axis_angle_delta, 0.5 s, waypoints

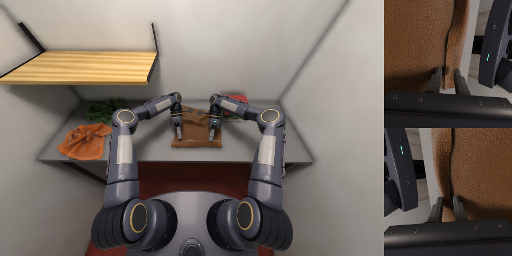R 464 -111 831, -70 15 -70, 71 -1 -71, 20. L 480 71 831, -70 -13 -70, -71 1 71, 24. Base. Head 0 52. Camera 49 0 1468, 61 0 -79, 0 -100 0

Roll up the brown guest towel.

right position: 1.6 0.0 2.1; rotation: 0.00 -1.00 0.00 8.2; gripper: 2.6
left position: 1.5 -0.1 2.1; rotation: 0.00 -1.00 0.00 8.2; gripper: 3.0
base: 0.0 0.0 0.0
head: 0.2 -0.1
